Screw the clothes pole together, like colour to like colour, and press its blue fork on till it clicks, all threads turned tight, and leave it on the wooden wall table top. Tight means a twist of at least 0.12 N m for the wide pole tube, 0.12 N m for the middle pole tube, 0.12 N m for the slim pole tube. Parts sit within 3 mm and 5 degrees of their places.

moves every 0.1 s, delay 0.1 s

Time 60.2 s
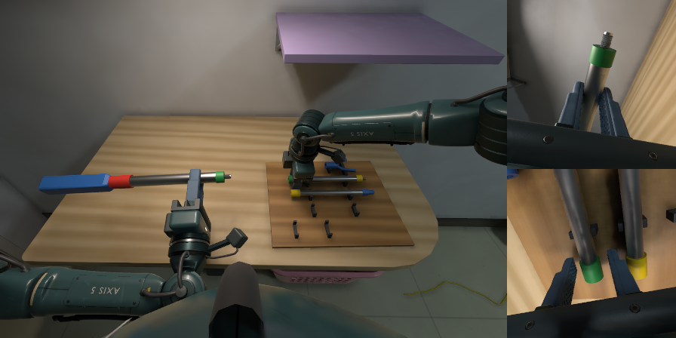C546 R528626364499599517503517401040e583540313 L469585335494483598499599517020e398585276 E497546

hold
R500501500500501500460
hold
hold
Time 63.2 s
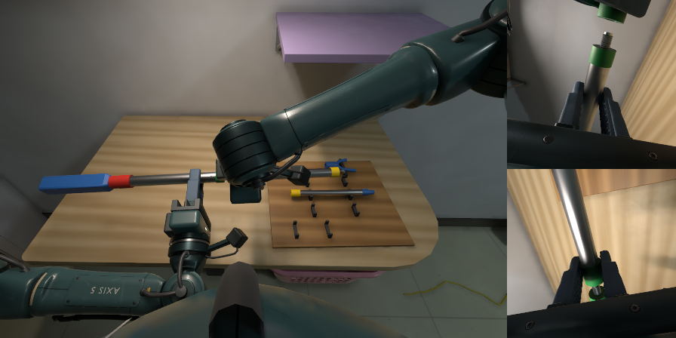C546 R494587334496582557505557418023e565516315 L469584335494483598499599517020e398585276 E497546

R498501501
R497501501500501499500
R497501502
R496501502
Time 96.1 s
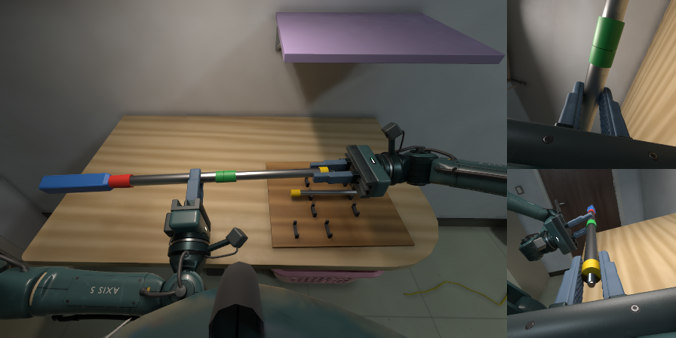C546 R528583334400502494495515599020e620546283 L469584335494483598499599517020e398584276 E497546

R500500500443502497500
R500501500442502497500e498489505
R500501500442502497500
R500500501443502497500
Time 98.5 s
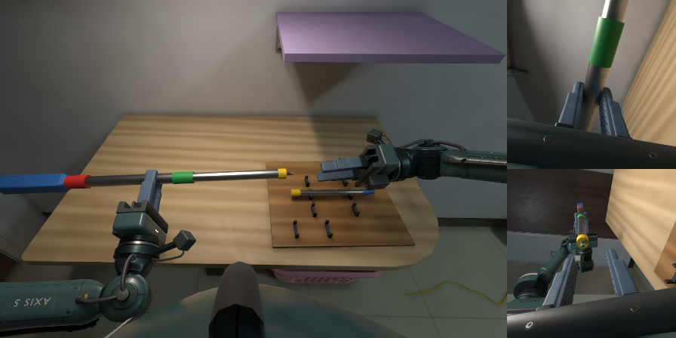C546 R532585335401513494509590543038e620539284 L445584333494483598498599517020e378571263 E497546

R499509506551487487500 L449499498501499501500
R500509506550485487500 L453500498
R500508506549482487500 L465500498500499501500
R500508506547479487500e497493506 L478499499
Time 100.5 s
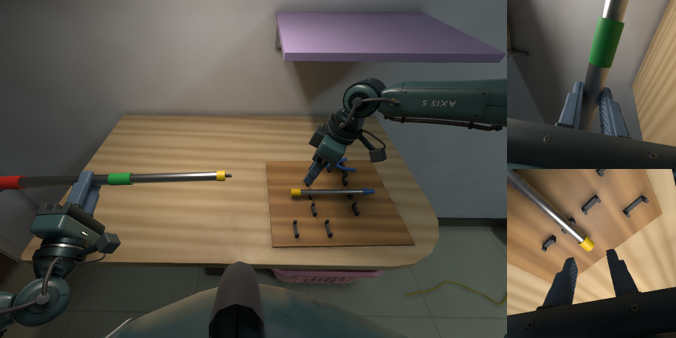C546 R532604349475597498465489407038e601529303 L417584331493483598496599517020e366552245 E497546

R491517505503476484500e467500518
R494510503501485490500e477499511
R497505501501493495500e489500505
R499501501e497499501
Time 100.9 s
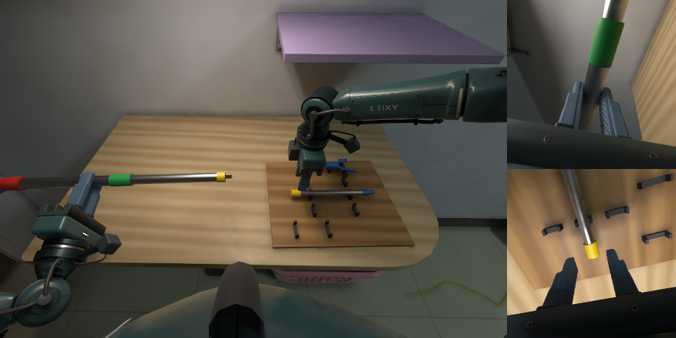C546 R529611351499600499501499400038e587528311 L417584331494483598497599517020e366552245 E497546

hold
hold
R500508499
R501516499
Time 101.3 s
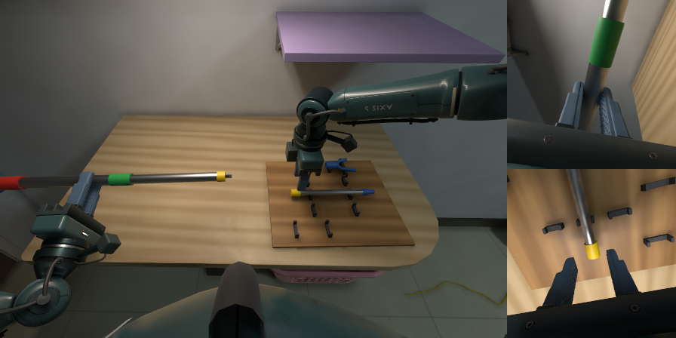C546 R528611351500600500503500400038e586528312 L417584331493483598497599517020e366552245 E497546

R501524500
R500527500500501500500
R500524500
R500518500
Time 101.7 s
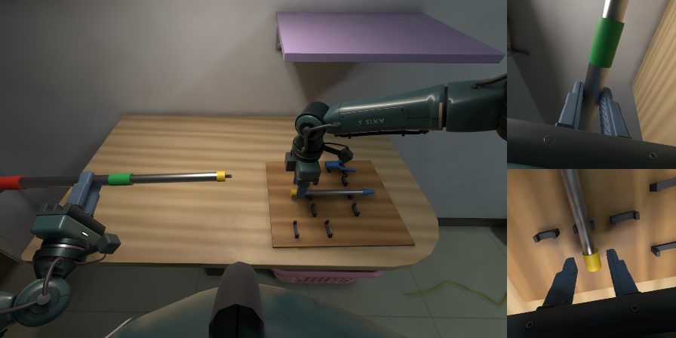C546 R529621351500600500502500400038e584533313 L417584331493483598497599517020e366552245 E497546

R500512499
R500506500
R500502500
hold
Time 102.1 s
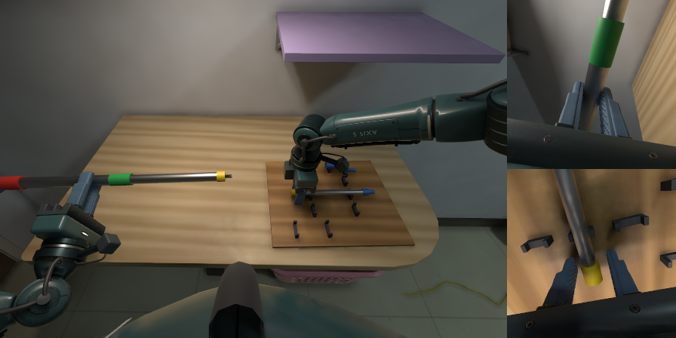C546 R528626351500600500502500400038e583536313 L417584331493483598497599517020e366552245 E497546

R500500500500500500462
R500500500
hold
hold
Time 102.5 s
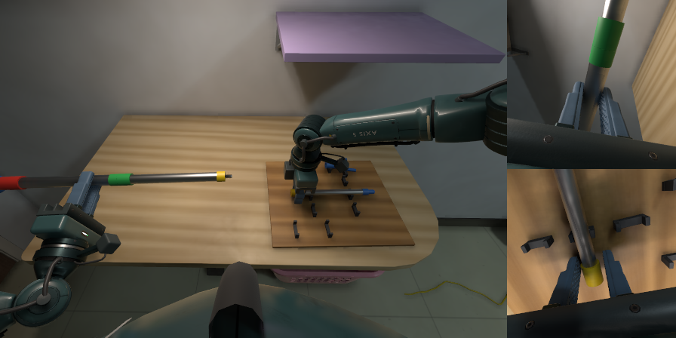C546 R529626351500600500502500400025e583536313 L417584331493483598497599517020e366552245 E497546

hold
hold
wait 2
R500493499
R498484498
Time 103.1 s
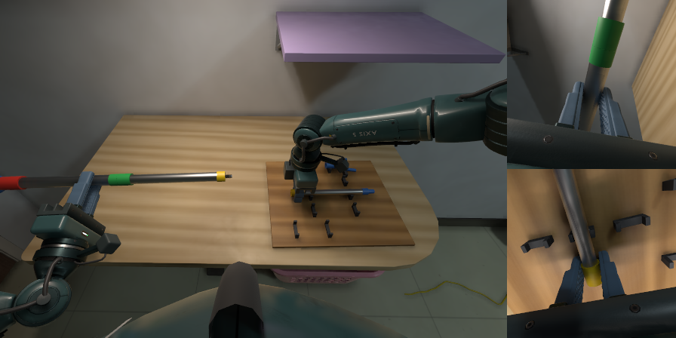C546 R528626351500600500502500400020e583536313 L417584331494483598497599517020e366552245 E497546

R493470496502500500500
R487460492504500500500
R477458488510499501500
R469462483517499501500
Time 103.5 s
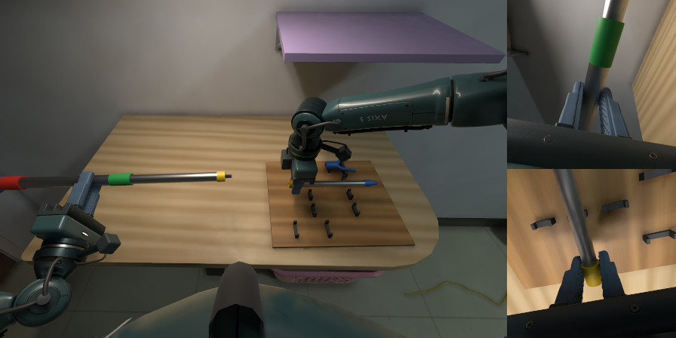C546 R524612348500600505502505400020e585529312 L417584331494483598497599517020e366552245 E497546

R464465480521499500500
R463467480523498500500
R463468481524498501500e470473503
R464470482522499501500e465476503
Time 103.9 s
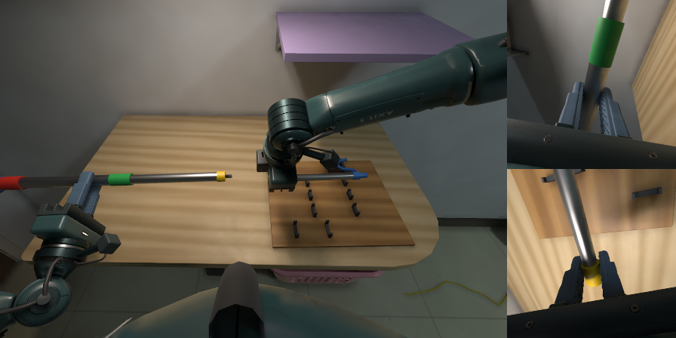C546 R509597340498593537505537407020e580517312 L417584331493483598497599517020e366552245 E497546

R468476486516500501500e465484503
R473483491510500500500
R482490495505500500500
R490496498
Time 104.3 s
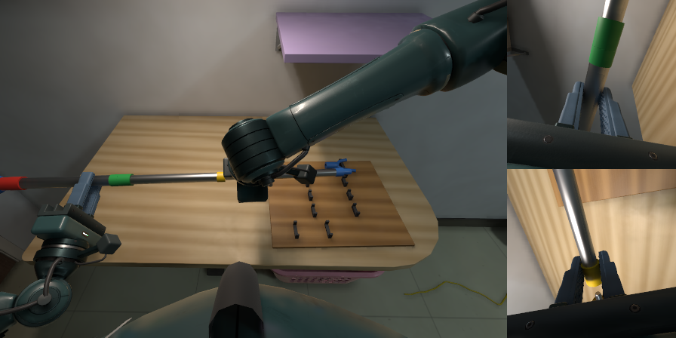C546 R496588335497582557505557418020e565510313 L417584331493483598497599517020e366552245 E497546

R495499500
hold
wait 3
R499500500
R498501501
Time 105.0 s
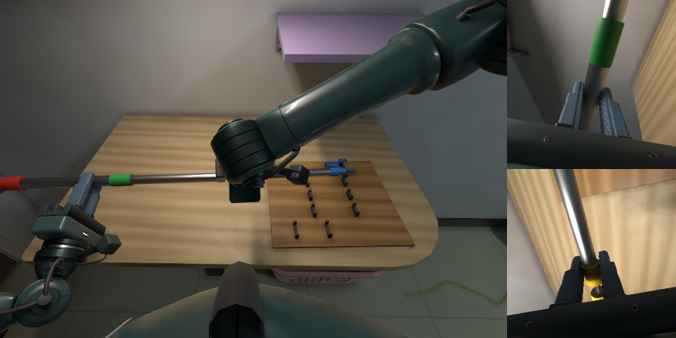C546 R494587335497582557505557418020e562510314 L417584331494483598497599517020e366552245 E497546

R498501501500501500500
R497501500
R496500499
R495500499
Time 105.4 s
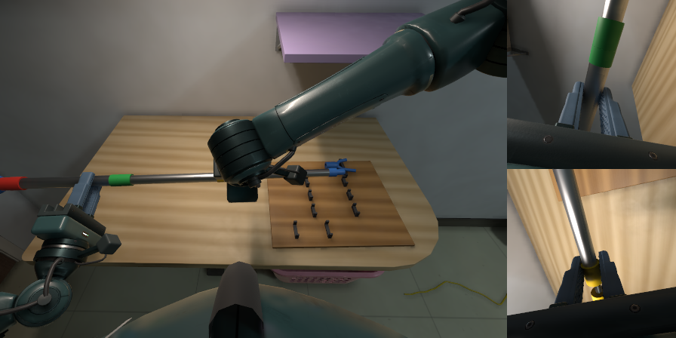C546 R493588335497582557504557418020e561510314 L417584331494483598497599517020e366552245 E497546

R495500500
R495500500
R495500500
R496500499
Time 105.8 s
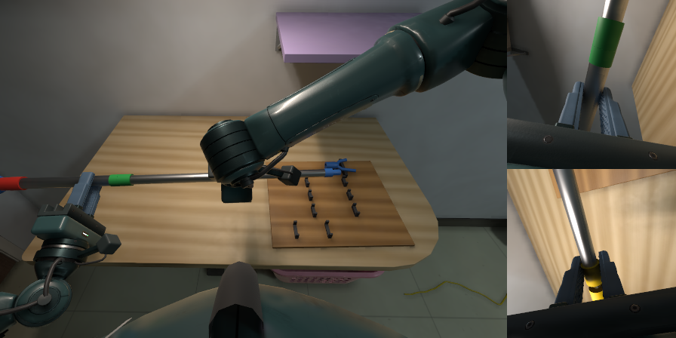C546 R491588335498582557504557418020e559511314 L417584331493483598497599517020e366552245 E497546

R497500499
hold
R498499500
hold
hold
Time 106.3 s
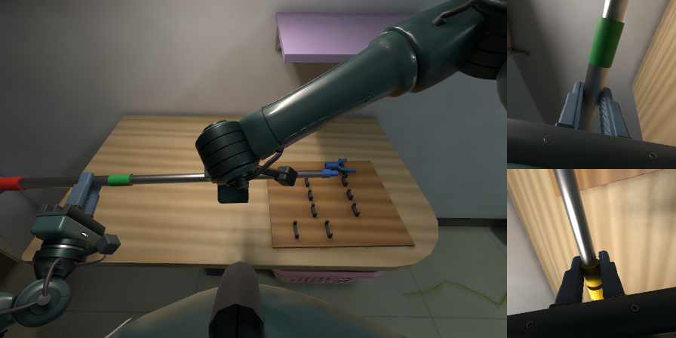C546 R489588335498582557504557418020e558511314 L416584331493483598497599517020e366552245 E497546

R499500499495500500500
R499500498489500500500
R499500498484500499500
R499501498480500499500
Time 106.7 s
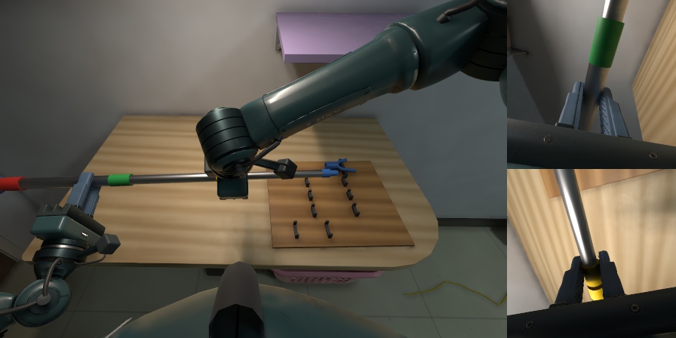C546 R490588334499588548504548412020e559511314 L416584331493483598497599517020e366552245 E497546

R499501497476500499500
R499500496472500499500
R499500496468500499500
R499500495466501499500
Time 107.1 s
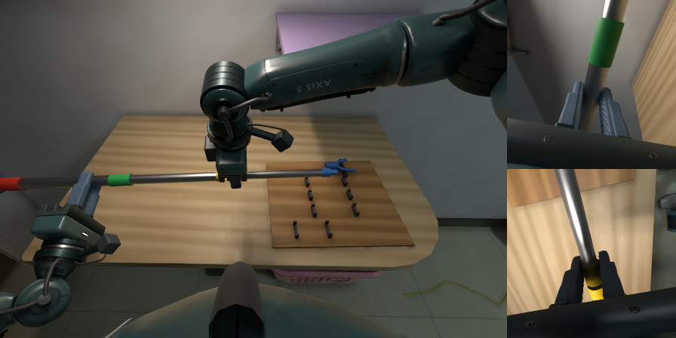C546 R490589333501599512505511401020e562516316 L416584331493483598497599517020e366552245 E497546

R499499495468501499500
R499498496470501499500
R499498496473501499500
R499499497478501500500
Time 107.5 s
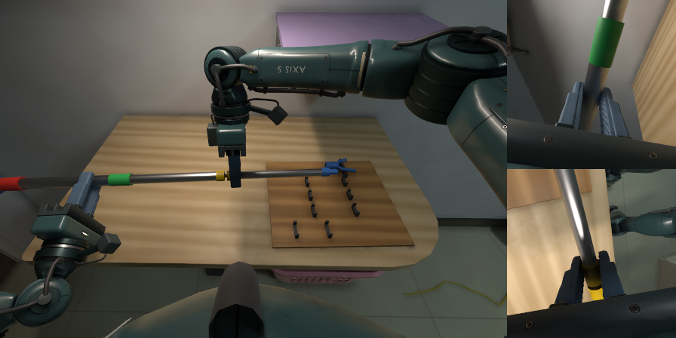C546 R490588331503594465505465406020e556527318 L416584332493483598497599517020e366552245 E497546

R499499498482501500500
R499498498486501500530
R499499499492501500500
hold
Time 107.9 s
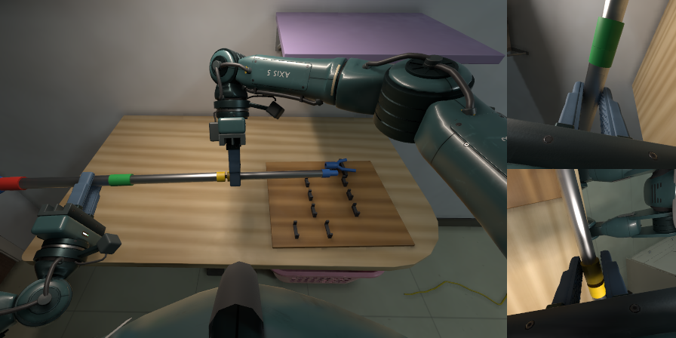C546 R489588330504582443504443418028e549534318 L417584331493483598496599517020e366552245 E497546

hold
hold
hold
hold
R503500500503500502500
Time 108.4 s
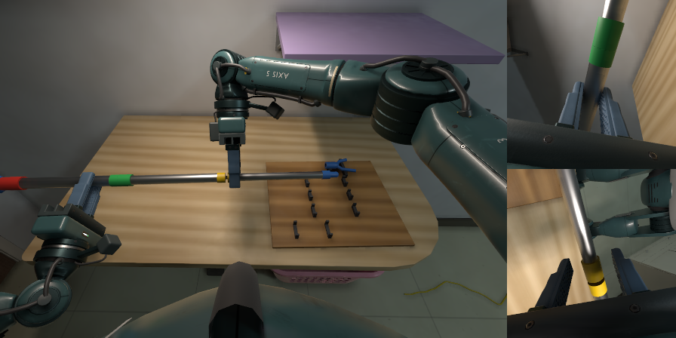C546 R489588330503582443504443418050e548535318 L417584331494483598496599517020e366552245 E497546

R507500501506501505500
R513500502510502510500
R518500502514502514500
R520500503517502516500
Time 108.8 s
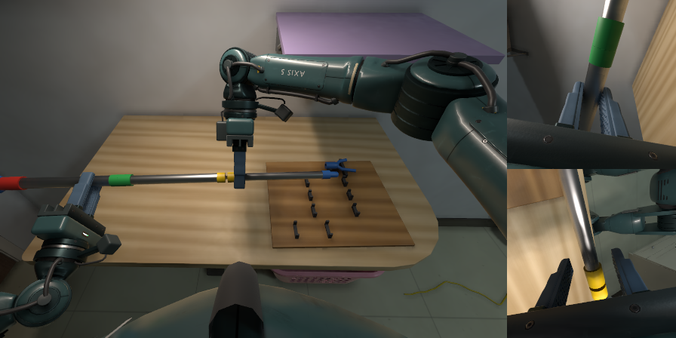C546 R492588331496587450507450413050e558533318 L417584331494483598496599517020e366552245 E497546

R521499503519502516500
R521499503519502516500e557497482 L500500500500500499500
R521498503519502515500e554499478
R522498502520501514500e551501474
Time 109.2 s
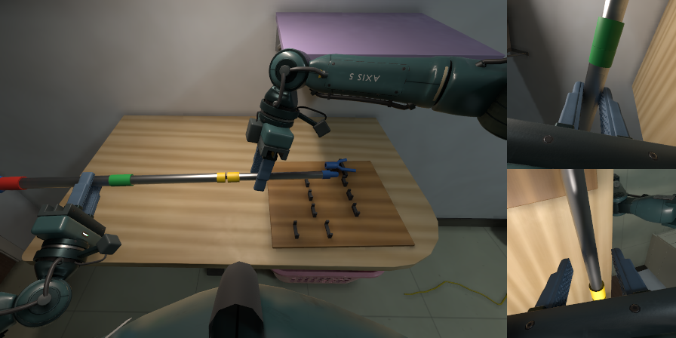C546 R501588332473593476513479403050e584531313 L417584331494483598496599517020e366552245 E497546

R522498502520501514500
R522498503520502514500
R521496503520502514500
R521497502517501514500
